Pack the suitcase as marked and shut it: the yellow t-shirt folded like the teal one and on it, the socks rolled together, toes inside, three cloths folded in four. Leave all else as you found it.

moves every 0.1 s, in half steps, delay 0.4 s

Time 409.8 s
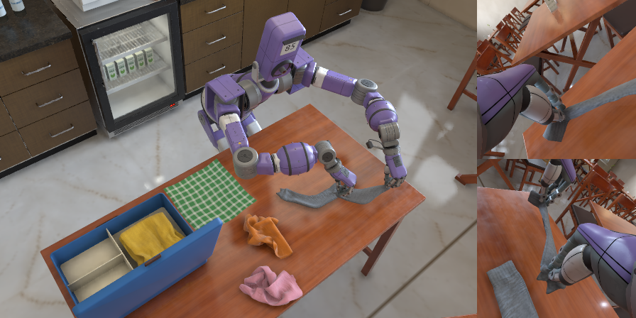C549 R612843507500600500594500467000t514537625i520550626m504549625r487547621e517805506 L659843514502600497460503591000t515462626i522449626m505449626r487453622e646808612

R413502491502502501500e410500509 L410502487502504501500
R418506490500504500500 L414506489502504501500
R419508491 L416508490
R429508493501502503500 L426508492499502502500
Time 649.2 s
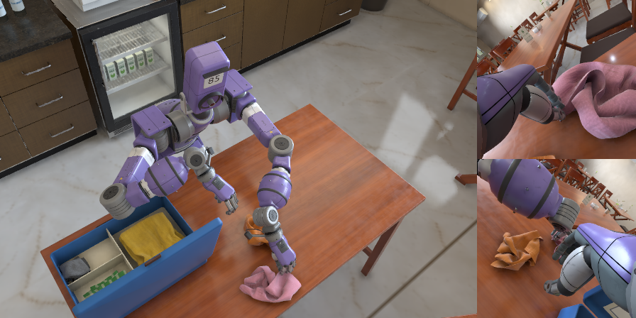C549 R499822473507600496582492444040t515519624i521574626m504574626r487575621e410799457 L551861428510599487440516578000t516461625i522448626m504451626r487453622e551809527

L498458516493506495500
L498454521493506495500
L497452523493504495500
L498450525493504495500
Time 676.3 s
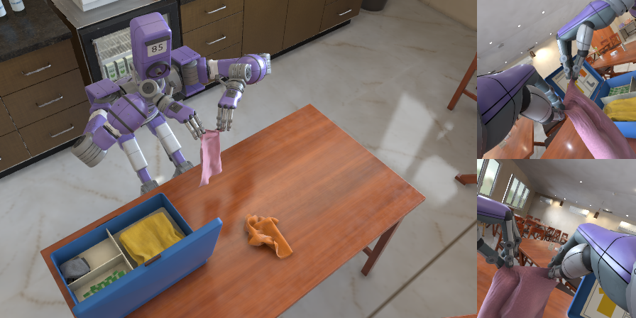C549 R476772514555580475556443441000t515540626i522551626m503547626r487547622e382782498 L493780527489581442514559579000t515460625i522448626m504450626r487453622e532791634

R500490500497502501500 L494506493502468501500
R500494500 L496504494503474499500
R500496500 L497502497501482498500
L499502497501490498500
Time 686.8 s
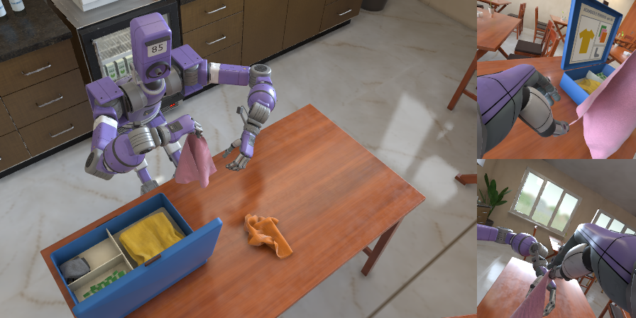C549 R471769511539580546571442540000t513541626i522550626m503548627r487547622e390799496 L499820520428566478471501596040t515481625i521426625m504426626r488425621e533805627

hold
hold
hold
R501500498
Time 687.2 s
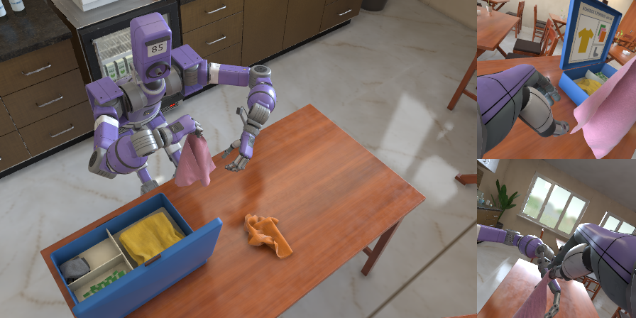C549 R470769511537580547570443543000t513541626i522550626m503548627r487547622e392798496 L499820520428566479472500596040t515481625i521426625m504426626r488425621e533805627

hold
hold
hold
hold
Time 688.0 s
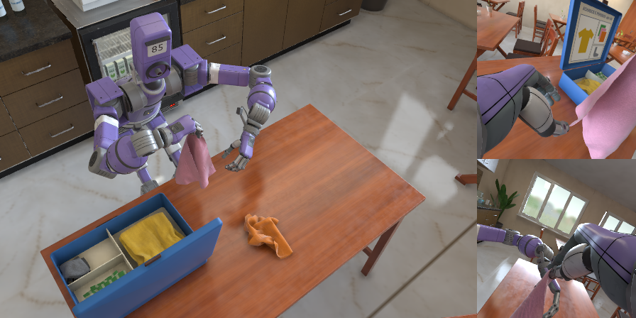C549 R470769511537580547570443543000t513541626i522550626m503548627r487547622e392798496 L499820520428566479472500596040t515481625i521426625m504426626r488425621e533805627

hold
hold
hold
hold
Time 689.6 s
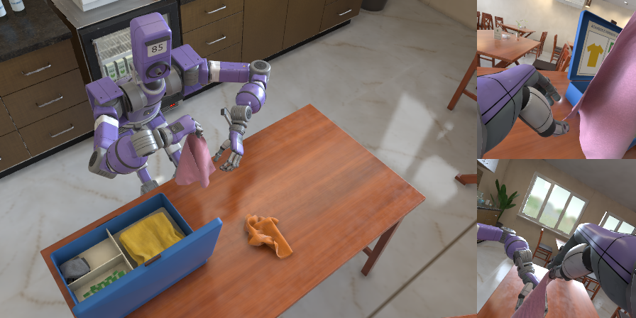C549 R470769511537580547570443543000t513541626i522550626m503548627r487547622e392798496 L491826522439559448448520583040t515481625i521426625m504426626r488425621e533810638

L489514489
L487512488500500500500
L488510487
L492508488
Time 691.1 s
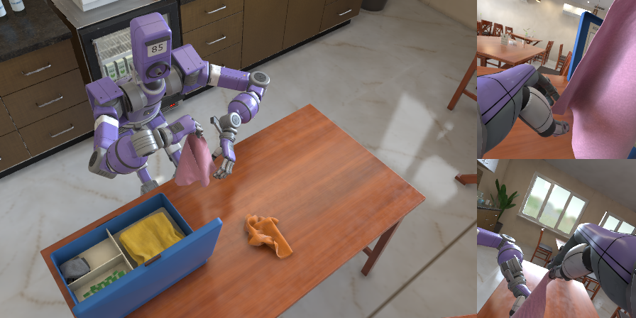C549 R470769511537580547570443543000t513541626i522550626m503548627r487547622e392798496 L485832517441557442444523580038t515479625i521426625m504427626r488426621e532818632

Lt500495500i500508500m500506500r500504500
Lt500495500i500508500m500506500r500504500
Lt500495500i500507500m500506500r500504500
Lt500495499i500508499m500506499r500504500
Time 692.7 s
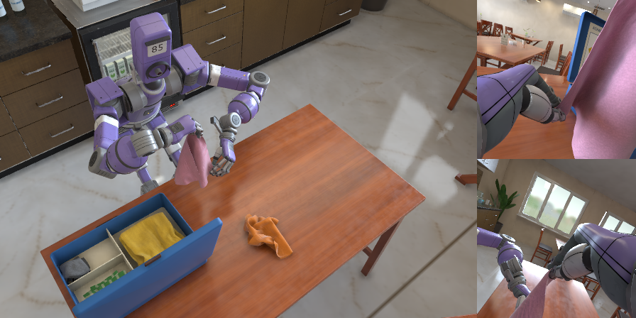C549 R470769511537580547570443543000t513541626i522550626m503548627r487547622e392798496 L485832517441557442444523580000t515462626i521449626m503450628r488446622e532818632

Li499508497
hold
hold
hold
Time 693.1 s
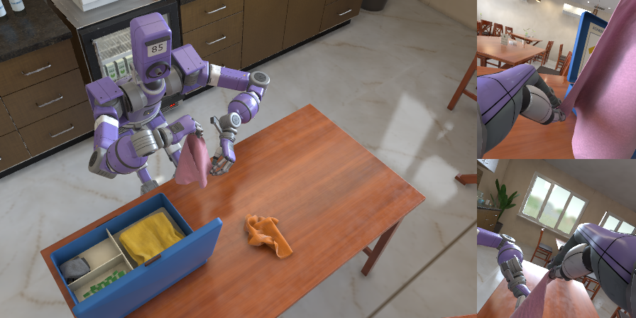C549 R470769511537580547570443543000t513541626i522550626m503548627r487547622e392798496 L485832517441557442444523580000t515463626i521451625m503450627r488453622e532818632

hold
hold
hold
hold
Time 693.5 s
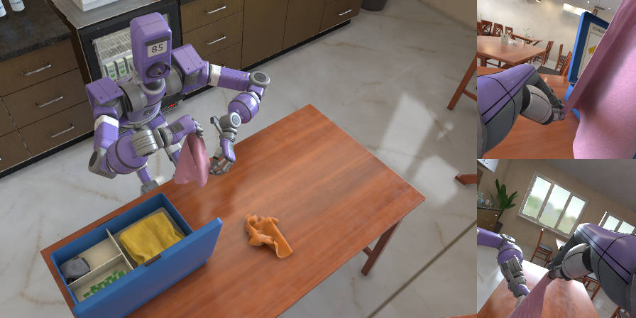C549 R470769511537580547570443543000t513541626i522550626m503548627r487547622e392798496 L485832517441557442444523580000t514460625i521451625m504456624r488453621e532818632

hold
hold
hold
hold
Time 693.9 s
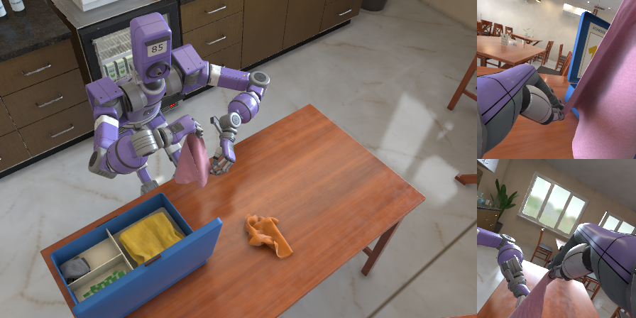C549 R470769511537580547570443543000t513541626i522550626m503548627r487547622e392798496 L485832517441557442444523580000t514460625i521451625m504456624r488453621e532818632

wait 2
R501500496498502499500 L510492506502500494500
R502500494498504499500 L523484513504500489500
R501500492496506500500 L535476521508500486500
R501500487496508500500 L540472523509500484500
R502498486496508500500 L541468521509500484500
R504500484496508500500 L540466518509500482500
R504500484496508500500 L541464516509500482500
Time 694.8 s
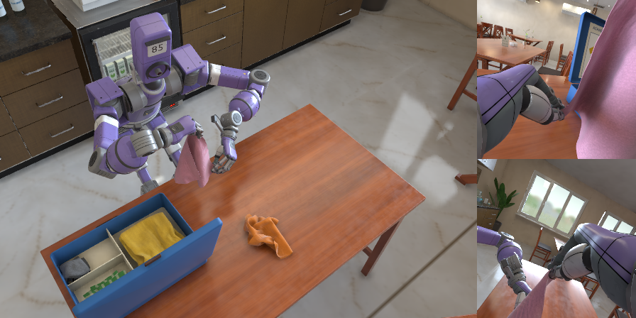C549 R471769510538580546570443542000t513541626i522550626m503548627r487547622e392798496 L488830518444560443445524580000t514460625i521451625m504456624r488453621e532816633

R504500484494508500500 L541464516509498482500
R505500483494508500500 L538462513510498480500
R506500481495508502500 L537460511512500481500
R506502479495508502500e496484500 L538456507512500481500
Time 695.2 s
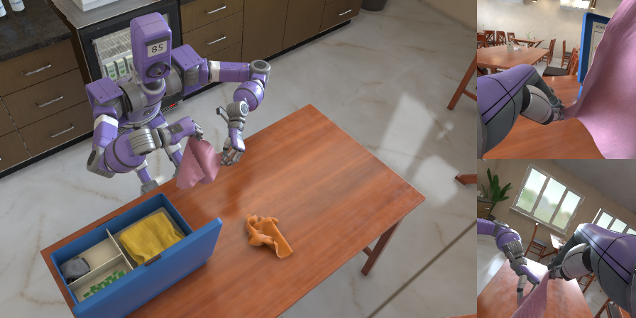C549 R472769507540582540573445539000t513541626i522550626m503548627r487547622e390797496 L498823524453572448448526582000t514460625i521451625m504456624r488453621e533805640

R509504478495508502500 L539456505510498480500
R509504478496508500500 L538456502510498480500
R510508476496510500500 L538456502513498479500
R510510476495510502500 L535456499513498479500
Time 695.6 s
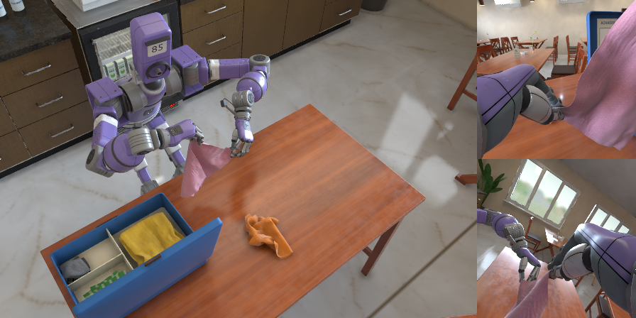C549 R473769503542584535576446537000t513541626i522550626m503548627r487547622e390795496 L506816526463580453451526583000t514460625i521451625m504456624r488453621e533800640

R510510474493508501500 L530460495510498480500e496468477
R512516475493508501500 L530464490512496481500e496468473
R514524476494512504500 L530464489514494482500e494464467
R512534475493512506500 L529468488514494482500e493468465
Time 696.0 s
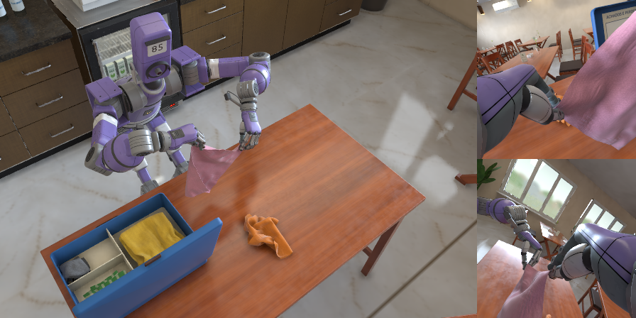C549 R475771497543586528579449534000t513541626i522550626m503548627r487547622e390793496 L516805528478590461454526585000t514460625i521451625m504456624r488453621e533793636

R513544473493512506500 L528468485512494481500
R515554474494512504500 L526472483512494481500
R517558474494510504500 L525472480514496482500
R513548477495508502500 L520478482510496485500
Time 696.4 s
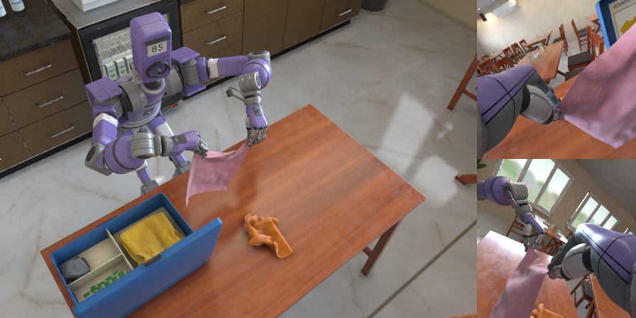C549 R478775491543588521583452530000t513541626i522550626m503548627r487547622e390794496 L523797526492595470455524586000t514460625i521450625m504456624r488453621e531786629

R510536485495506502500 L514484486507496488500
R505518493
R501506498
hold
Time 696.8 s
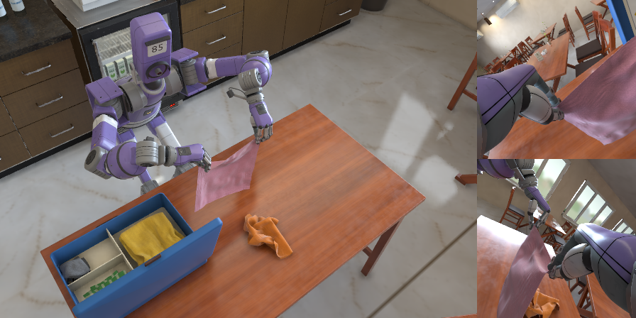C549 R481787485541590513586457526000t513541626i522550626m503548627r487547622e389799496 L529791522506598479455521587000t514460625i522450625m504456624r488453621e529780621

hold
hold
hold
hold
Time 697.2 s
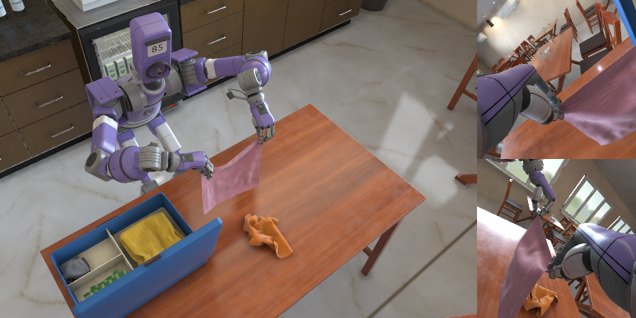C549 R482790484541591511587458525000t513541626i522550626m503548627r487547622e389800496 L531790521510598481455521587000t514460625i522450625m504456624r488453621e528779619

hold
hold
hold
hold
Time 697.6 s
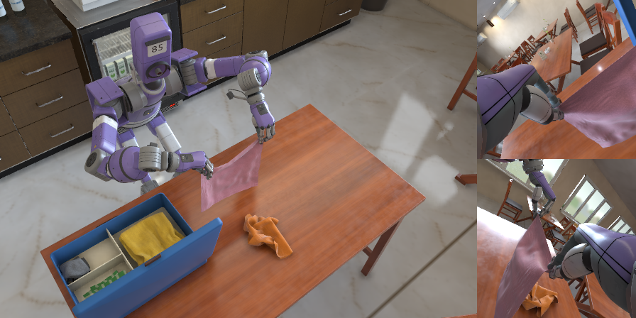C549 R482790484541591511587458525000t513541626i522550626m503548627r487547622e389800496 L531790521510598481455521587000t514460625i522450625m504456624r488453621e528779619

hold
hold
hold
hold
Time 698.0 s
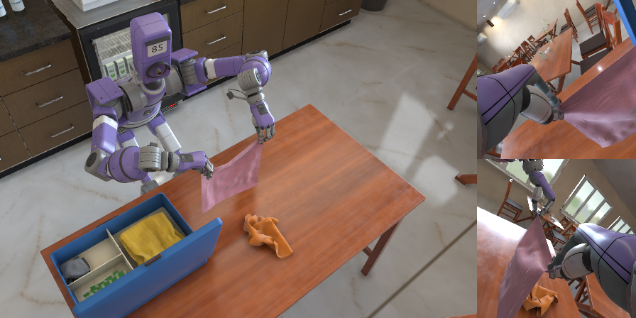C549 R482790484541591511587458525000t513541626i522550626m503548627r487547622e389800496 L531790521510598481455521587000t514460625i522450625m504456624r488453621e528779619

hold
hold
hold
hold
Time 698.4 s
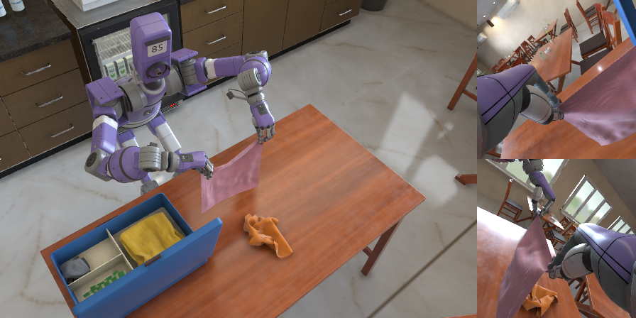C549 R482790484541591511587458525000t513541626i522550626m503548627r487547622e389800496 L531790521510598481455521587000t514460625i522450625m504456624r488453621e528779619

hold
R508514490501502503500 L509514489500502500500
R516530481500504504500 L515530480500504500500
R517542479499504504500 L517542479502506501500
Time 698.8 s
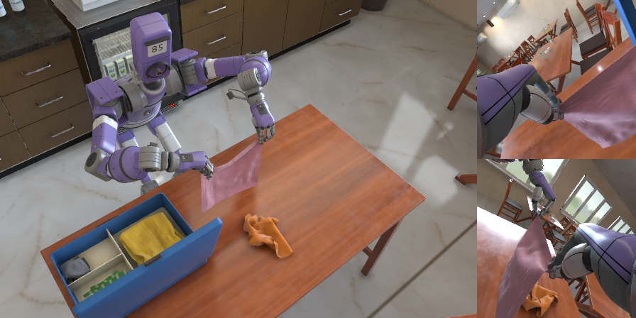C549 R482790484541591511587458525000t513541626i522550626m503548627r487547622e389800496 L531790521510598481455521587000t514460625i522450625m504456624r488453621e528779619

R511542483498504506500 L512544486500508500500
R505540493498504506500e492508499 L504542495500508500500
R498538506498502506500e484512498 L498538506502506501500
R485532522498502506500 L485532520504502501500e505508519
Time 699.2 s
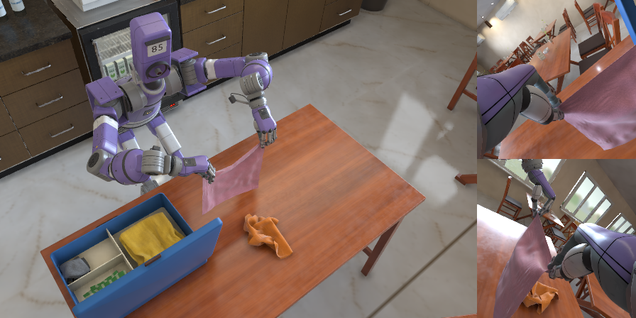C549 R484794481539591511588459523000t513541626i522550626m503548627r487547622e390801496 L533794519509598481457521588000t514460625i522450625m504456624r488453621e529781618

R473528534498500506500 L474528533506500502500e505502530
R469522539500500506500 L469522539506500502500
R471520540500500504500 L471520540
R471520540500500504500 L472520538504500501500
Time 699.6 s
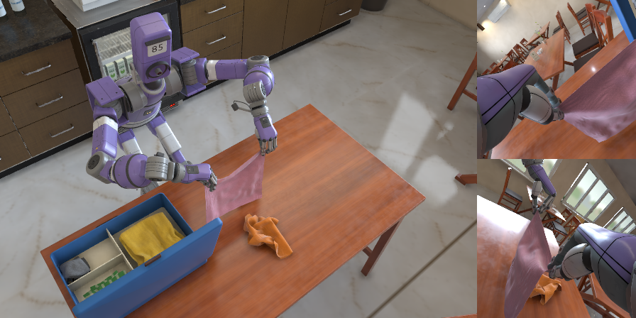C549 R484804482535593508591464522000t513541626i522550626m503548627r487547622e387805495 L533804519508598483461519590000t514459625i522450625m504456624r488453621e530786620

R471518540499500504500 L472520538506500502500
R472520538499500504500 L472520538505500504500
R472524536500500504500 L472524536503500503500
R473526534500498504500 L473526534504500501500
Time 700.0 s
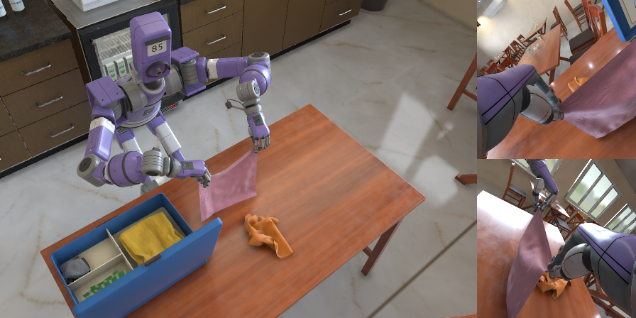C549 R477809490532595507592467522000t513541626i522550626m503548627r487547622e378808495 L526809528507599485461516591000t514459625i522450625m504456624r488453621e532787627

R474528533500498504500 L473528534506500502500
R474530533500500504500 L473530534
R476530533499500504500 L474532533504502501500e498502525
R475532535498500506500e467504506 L476532533506500502500e497504524
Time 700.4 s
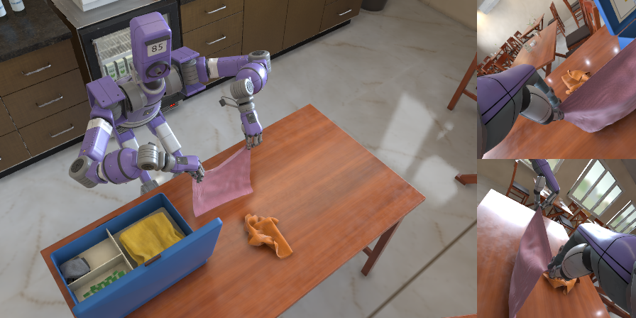C549 R471814499529595507593470522000t513541626i522550626m503548627r487547622e371811496 L520814536505599488460513591000t514459625i522450625m504456624r488453621e532789633

R476534533500500506500e472502506 L476532533506500502500
R476532531500500504500e469506507 L476534531506500502500
R476534531500500504500 L477534530
R476534531500500504500 L477534530503500503500
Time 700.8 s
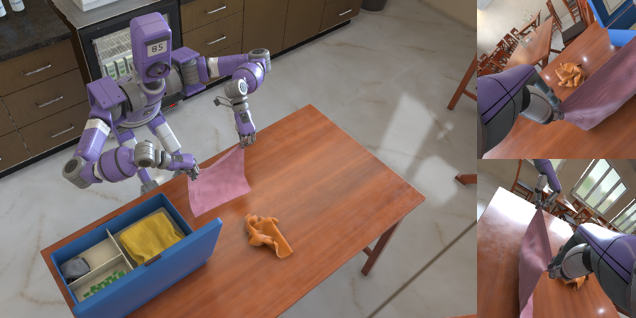C549 R465821506526596506594473522000t513541626i522550626m503548627r487547622e364813497 L514821544504600491460510591000t514459625i522450625m504456624r488453621e532791638

R477536530499500504500 L477534530506500502500
R480538529498500506500 L478538528506500502500
R481540527500500506500 L481540525506500502500
R481542525500498506500 L484542524506500502500
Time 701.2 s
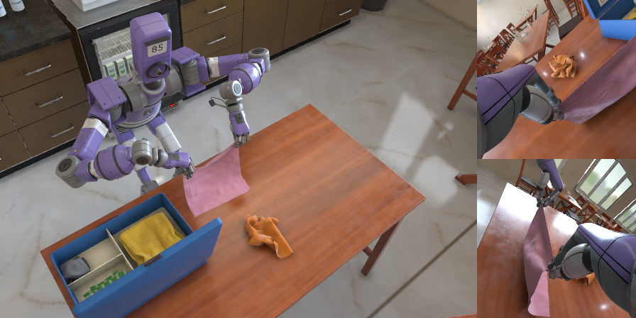C549 R460828513523597505595476522000t513541626i522550626m503548627r487547622e358815499 L509829551503600494460507591000t514459625i522450625m504456624r488453621e532794643

R483542521 L483542521506500502500
R488534514499500504500 L487534516
R491526511 L491526511503500503500
R497514507 L495514507
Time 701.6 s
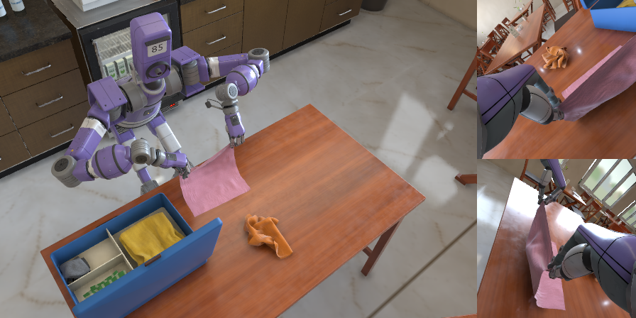C549 R455837519519598505595481523000t513541626i522550626m503548627r487547622e353817500 L504837556501600498460502592000t514459625i522450625m504456624r488453621e532797645

hold
hold
hold
hold
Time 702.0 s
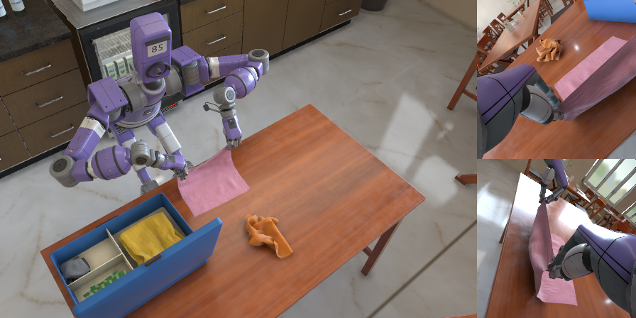C549 R453843522517598504596482523000t513541626i522550626m503548627r487547622e351818501 L502843559500600500460500592000t514459625i522450625m504456624r488453621e532799647

hold
L503500499
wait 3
R506500490 L508500490502500501500
R515500480 L515500478506500502500e503490477
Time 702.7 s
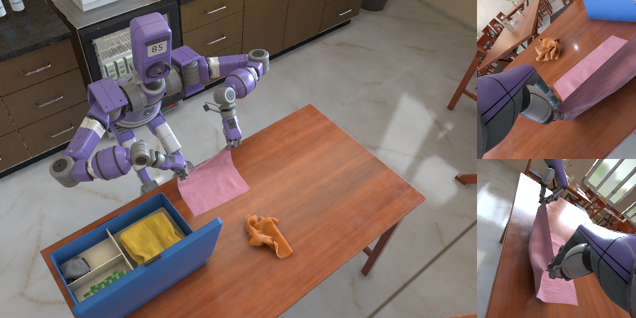C549 R453843522517598504596482523000t513541626i522550626m503548627r487547622e351819501 L502843559500600500460500592000t514459625i522450625m504456624r488453621e532799647

R520500471 L521500470509500504500e504484469
R525500465 L527498466509502504500e502490462
R528498464e530500490 L530498463509500504500
R528498464 L528498462509500504500
R528498464 L528498462509500504500
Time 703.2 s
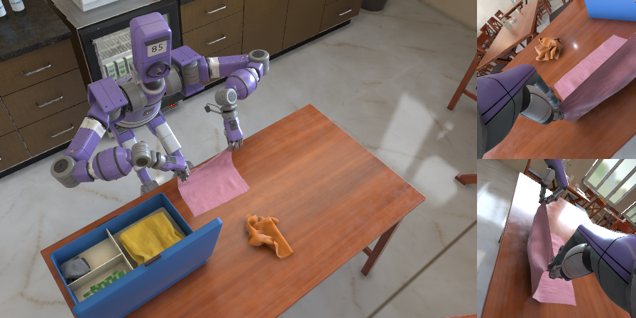C549 R455843519517598504596482523000t513541626i522550626m503548627r487547622e354819501 L504843556498600503460496592000t514459625i522450625m504456624r488453621e532797643

R524504467 L528502464509500504500
R524508467 L527508466507500503500
R524516467 L524516467507500503500
R524524469 L524524467507500503500
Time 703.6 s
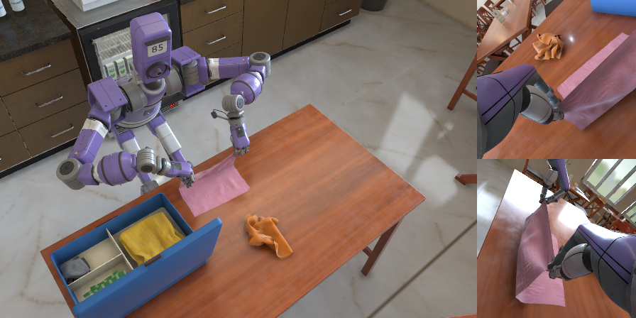C549 R461842512517598504596482523000t513541626i522550626m503548627r487547622e359819499 L510843549496599510461489591000t514459625i522450625m504456624r488453621e533796636

R524528469 L526528467507500503500
R523530470 L523530470507500503500
R520530471 L522530472507500503500
R519530473 L522532472509500504500
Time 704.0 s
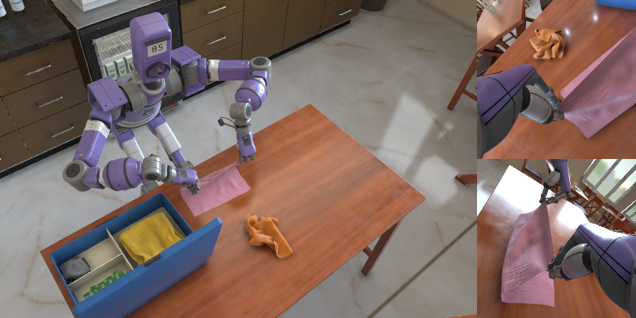C549 R467845504517598504596482523000t513541626i522550626m503548627r487547622e366822498 L516845541492598518461481590000t514459625i522450625m504456624r488453621e533797625

R519530475 L519532475507500503500
R515526480 L515526480506500502500
R510520487 L512520487504500501500
R505510493 L505510493
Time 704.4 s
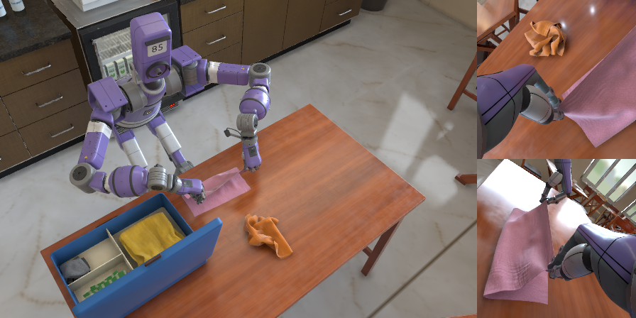C549 R471851498517598504596482523000t513541626i522550626m503549627r487547622e369824498 L520851535490597523462475589000t514459625i522450625m504456624r488453621e532799620

hold
R500500500
hold
R497498501 L500498500
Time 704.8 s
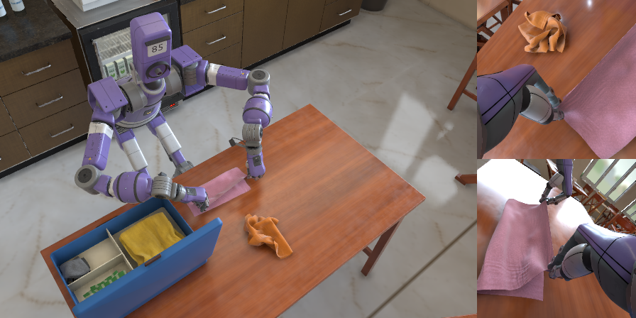C549 R475857493517598504596482523000t513541626i522550626m503549627r487547622e373827499 L524857531487595528463469588000t514459625i522450625m504456624r488453621e531801613

R491490505499502502500 L496490500498500499500
R484482508500504504500 L489480500496500499500
R477474514500504504500e478478495 L483472504493502495500
R472468517499504504500 L478470506491502496500e503482519
R470468520499504504500 L477470510491502496500
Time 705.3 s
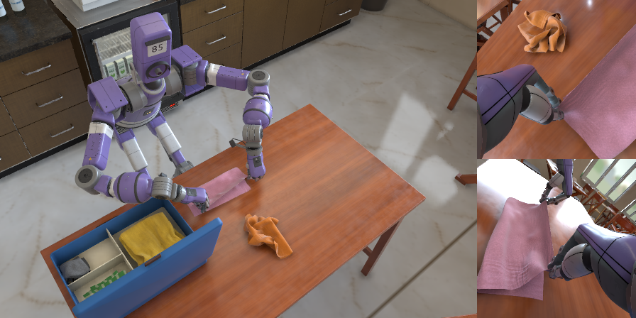C549 R475857493517598504596482523000t513541626i522550626m503549627r487547622e373827499 L524857530488595528463470588000t514459625i522450625m504456624r488453621e531801613

R471472523500504506500 L478472513493502497500
R472476526500506506500 L479474515493502497500
R475478529500506504500 L479478520491502496500
R475482531500502504500 L479482526491502496500
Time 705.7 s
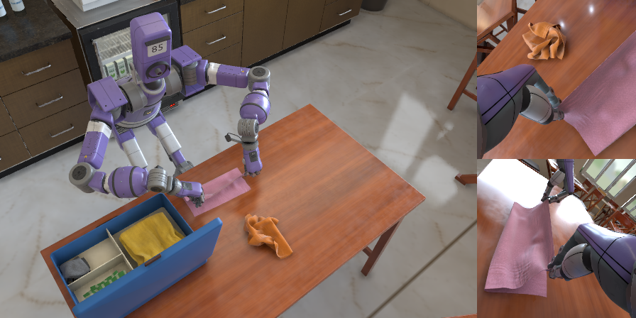C549 R468850497514599502597486520000t514541626i522550626m503548627r487547622e367822498 L519850531491597522463477590000t514459625i522450625m504456624r488453621e532798617

R476484533499500504500 L480484529491502496500
R476486533 L478484532490502498500
R477488536501500503500 L477486536490500498500
R475490540500500504500 L475490541491500496500
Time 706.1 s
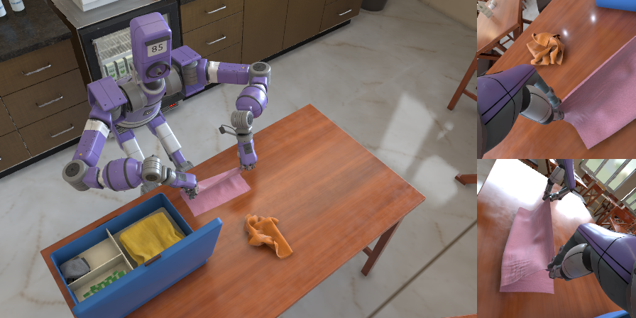C549 R463846503511599502598489516000t514541626i522550626m503548627r487547622e363819498 L515846535494599516463483591000t514459625i522450625m504455624r488453621e532797621

R477490540 L474492543491500496500
R482492534501500503500 L479494537493500497500
R488496523501500503500 L486498529496500499500e498494527
R496500511 L494500515
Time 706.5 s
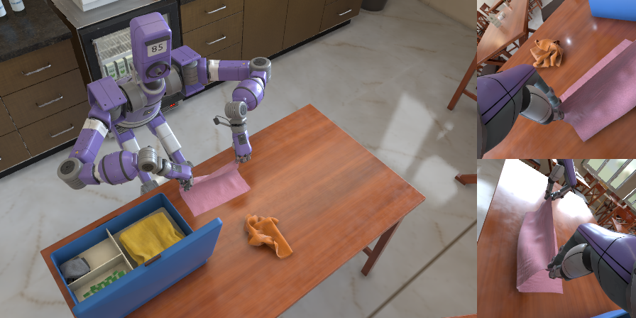C549 R457842511508600501598492516000t514541626i522550626m503549627r487547622e359817499 L510842543497600507464492593000t514459625i522450625m504455624r488453621e533797631

hold
hold
L500500500
hold
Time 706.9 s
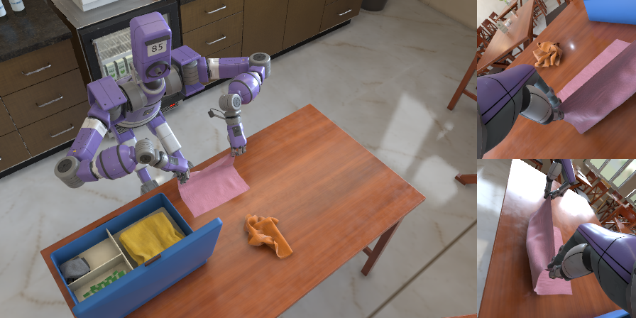C549 R454841517507600501598493516000t514541626i522550626m503549627r487547622e357816499 L506841549499600503463497593000t514459625i522450625m504455624r488453621e533797637

hold
R506502491499502502500 L506502490502500501500
R513504479499504502500 L513504477506500502500
R518508471499506502500 L519508469509500504500
R521512465499508504500 L523512464511500504500
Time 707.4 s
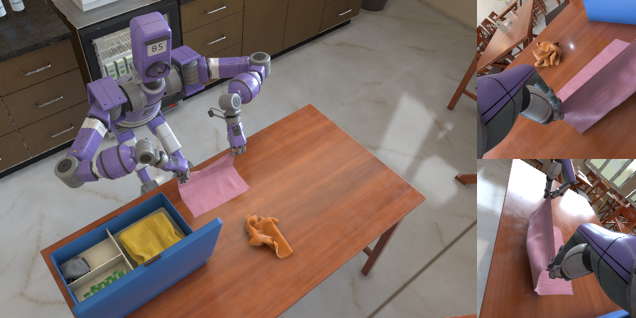C549 R454841517507600501598493516000t514541626i522550626m503549627r487547622e357816499 L506841549499600504464496593000t514459625i522450625m504455624r488453621e533796638

R521514465500508504500 L523516464511500504500
R521516465500506504500 L521518465511500504500
R521522465499502504500 L521520465509500504500
R520524467499502504500e521502496 L522524468509500504500
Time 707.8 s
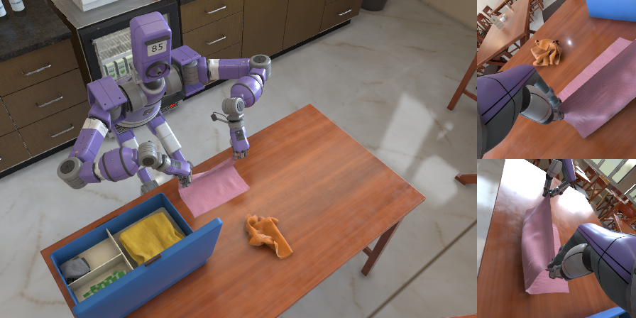C549 R458843511505600501599495512000t514541626i522551626m503549627r487547622e361817498 L510843543496599510464489593000t514459625i522450625m504455624r488453621e533796631

R518528471499500504500 L519528469509500504500e495502464
R518530473499500504500 L518530471509500504500
R516532476 L518530473510500502500
R513534477499500504500 L514534476510500502500
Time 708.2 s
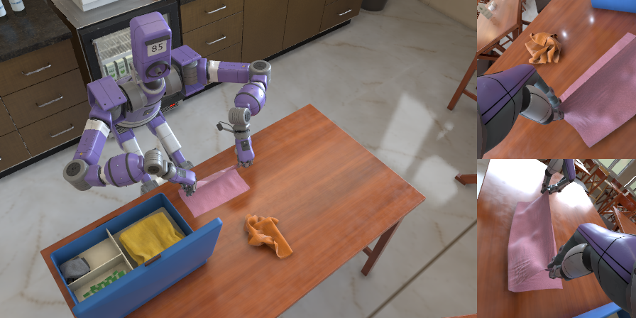C549 R462848504502600501600498509000t514541626i522551626m503549627r487547622e366818498 L514848536493598518464481591000t514459625i522450625m504455624r488453621e532798622

R513536477499500504500 L513536477509500504500
R512536481499500504500 L514538482509500504500
R508532486499500504500 L510532485507500503500
R506524491 L506524490506500502500
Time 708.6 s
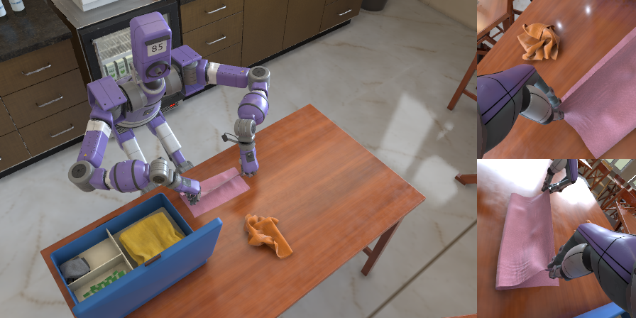C549 R466855498499600500600501510000t514541626i522551626m503549627r487547622e370820497 L518854530490596526465472589000t514459625i522450625m504455624r488453621e531799613

R502512494 L504512495
hold
hold
R501504498 L501504498
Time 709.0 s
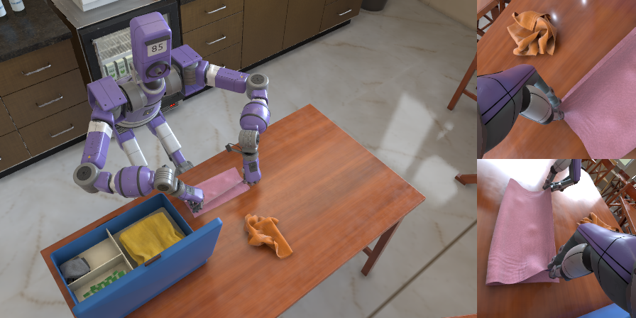C549 R468861495497600500599503510000t514541626i522551626m503549627r487547622e372823498 L520861527488594531466466588000t514459625i522450625m504455624r488453621e530802608

R501510496 L503510497502500501500
R502516494 L504516495504500501500
R503518493 L504516495504500501500
R502514494 L503514497504500501500
R501508496 L501510496
